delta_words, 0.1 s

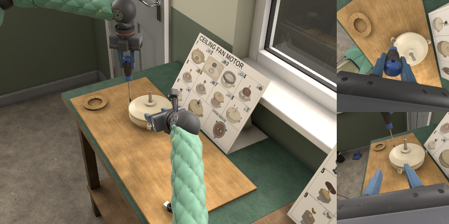R -44 772 1031, -43 41 80, 88 0 48, 52. L -153 709 1251, 0 100 0, 99 0 -17, 32. Base. Camera 936, 0 60 80, 100 0 0

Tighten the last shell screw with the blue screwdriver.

R right 1 away 1 L left 2 down 3 away 2 cw 27 close 9 B500500500
